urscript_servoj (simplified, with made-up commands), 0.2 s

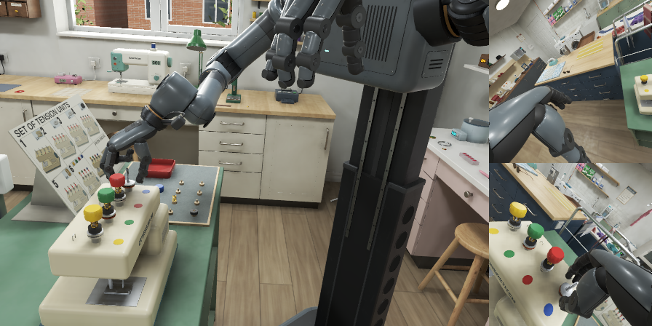R joints 20 46 -45 106 8 -74 77, 578 -226 218, 3 -1 -100, 93 -37 4, 34, tips 17 22 123, 26 72 125, 6 72 125, -13 40 67. L joints 37 67 -12 127 61 -95 48, 548 258 542, 0 0 -100, -100 0 0, 96, tips 17 13 122, 29 -106 123, 6 -107 125, -18 -107 121. Torso joints 865. Camera 858 515 597, -59 -70 -40, -78 62 6
right: servoj([0.3531, 0.7997, -0.7897, 1.8482, 0.1449, -1.2962, 1.3362])
right: rq_move(165)
right: set_thumb([0.017, 0.022, 0.123])
right: set_index([0.026, 0.072, 0.125])
right: set_middle([0.006, 0.072, 0.125])
right: set_ring([-0.013, 0.040, 0.067])
left: servoj([0.6381, 1.1744, -0.2152, 2.2113, 1.0617, -1.6591, 0.8379])
left: rq_move(0)
left: set_thumb([0.017, 0.013, 0.122])
left: set_index([0.029, -0.106, 0.123])
left: set_middle([0.006, -0.107, 0.125])
left: set_ring([-0.018, -0.107, 0.121])
set_torso([0.865])

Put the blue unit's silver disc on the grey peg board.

right: servoj([0.3426, 0.7824, -0.8047, 1.8092, 0.1175, -1.2596, 1.3481])
right: rq_move(166)
right: set_middle([0.006, 0.072, 0.124])
left: servoj([0.6371, 1.1748, -0.2141, 2.2115, 1.0622, -1.6588, 0.8375])
